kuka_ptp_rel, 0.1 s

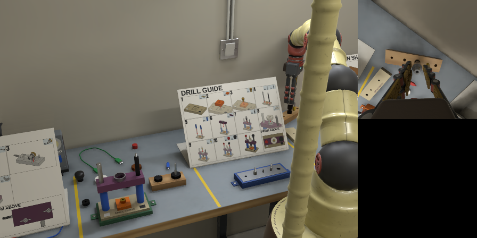R joints 30 47 14 47 0 72 -63, 713 -400 105, 0 0 -100, 54 -84 0, 32. Torso joints 172. Base. Camera -503 656 765, 83 -33 -44, -39 -92 -3

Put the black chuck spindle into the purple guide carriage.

PTP_REL {A1 -0.01, A2 0.01, A3 -0.01, A4 0.00, A5 -0.01, A6 0.05, A7 0.01}
GRIP(6.6)
